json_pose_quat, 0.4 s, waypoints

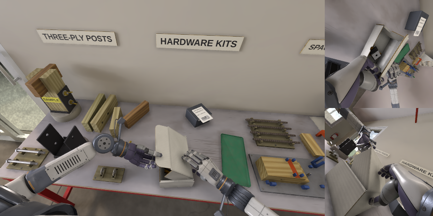R 438 -10 96, 41 69 -59, 17 58 80, 79, tips 15 0 124, 21 94 125, 4 94 125, -12 95 122, -27 93 108. L 391 118 194, 6 -100 2, -28 1 96, 0, tips 16 -36 123, 17 -53 125, 4 -50 123, -13 -48 122, -28 -50 110. Base. Head 17 46. Camera 127 24 759, 67 21 -72, 30 -96 0
{"right": {"position": [0.438, -0.010, 0.096], "rotation": [0.153, 0.170, 0.876, 0.424], "gripper": 0.079, "thumb": [0.015, 0.000, 0.124], "index": [0.021, 0.094, 0.125], "middle": [0.004, 0.094, 0.125], "ring": [-0.012, 0.095, 0.122], "little": [-0.027, 0.093, 0.108]}, "left": {"position": [0.391, 0.118, 0.194], "rotation": [0.705, 0.694, -0.080, 0.123], "gripper": 0.000, "thumb": [0.016, -0.036, 0.123], "index": [0.017, -0.053, 0.125], "middle": [0.004, -0.050, 0.123], "ring": [-0.013, -0.048, 0.122], "little": [-0.028, -0.050, 0.110]}, "base": [0.000, 0.000, 0.000], "head": [0.300, 0.799]}

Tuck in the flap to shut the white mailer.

{"right": {"position": [0.437, -0.009, 0.095], "rotation": [0.156, 0.169, 0.878, 0.419], "ring": [-0.012, 0.094, 0.122], "little": [-0.028, 0.096, 0.106]}, "left": {"position": [0.389, 0.123, 0.182], "rotation": [0.760, 0.625, -0.094, 0.154], "thumb": [0.015, -0.055, 0.116], "index": [0.019, -0.038, 0.118], "middle": [0.004, -0.046, 0.122]}}
